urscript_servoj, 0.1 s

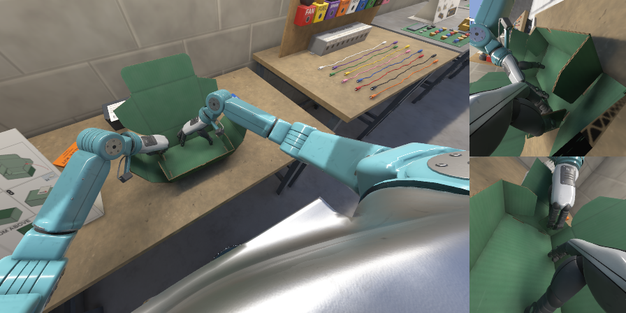R joints 55 19 -44 72 63 -65 -35, 583 -85 15, 2 2 -100, 45 89 3, 96, tips 14 -12 121, 22 106 124, 5 106 125. L joints 51 17 -45 89 43 -67 -47, 582 55 48, 44 14 -89, -15 99 8, 0, tips 13 -40 124, 20 -52 125, 4 -53 124. Torso joints 260. Base. Head -28 56. Camera 145 -33 522, 50 -26 -83, -47 -88 0
servoj([0.9589, 0.3363, -0.7653, 1.2638, 1.0912, -1.1286, -0.6061]) # right
rq_move(0) # right
set_thumb([0.014, -0.012, 0.121]) # right
set_index([0.022, 0.106, 0.124]) # right
set_middle([0.005, 0.106, 0.125]) # right
servoj([0.8936, 0.2971, -0.7817, 1.5482, 0.7556, -1.1674, -0.8272]) # left
rq_move(255) # left
set_thumb([0.013, -0.040, 0.124]) # left
set_index([0.020, -0.052, 0.125]) # left
set_middle([0.004, -0.053, 0.124]) # left
set_torso([0.260])
set_base([0.000, 0.000, 0.0000])
set_head([-0.4883, 0.9784])

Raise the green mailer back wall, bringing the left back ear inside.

servoj([0.9560, 0.3230, -0.7765, 1.2120, 1.0791, -1.1219, -0.6135]) # right
rq_move(23) # right
set_thumb([0.017, -0.007, 0.122]) # right
set_index([0.022, 0.107, 0.124]) # right
set_middle([0.001, 0.097, 0.127]) # right
servoj([0.8785, 0.2929, -0.7912, 1.5150, 0.7575, -1.1481, -0.8417]) # left
set_thumb([0.021, -0.060, 0.115]) # left
set_index([0.019, -0.038, 0.119]) # left
set_middle([0.005, -0.049, 0.122]) # left
set_torso([0.258])
set_base([0.000, 0.000, -0.0001])
